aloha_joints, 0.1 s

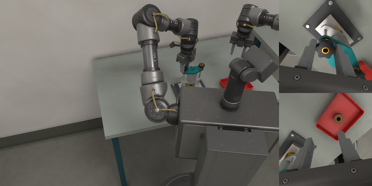R joints 125 7 -129 77 -64 42 -6, 600 -143 231, 0 0 -100, -29 -96 0, 46. L joints 130 15 -127 109 -54 29 -125, 494 142 193, 0 0 -100, 81 -59 0, 34. Torso joints 683. Base. Camera -578 223 1172, 66 11 -74, 12 -99 -4
[2.271, 0.260, -2.213, 1.904, -0.944, 0.503, -2.186, 0.31, 2.190, 0.123, -2.257, 1.351, -1.121, 0.726, -0.098, 0.41, 0.683, 0.000, 0.000, 0.000]

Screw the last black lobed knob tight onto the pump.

[2.272, 0.262, -2.215, 1.907, -0.943, 0.502, -2.195, 0.42, 2.191, 0.123, -2.257, 1.351, -1.122, 0.726, -0.098, 0.41, 0.683, 0.000, 0.000, 0.000]
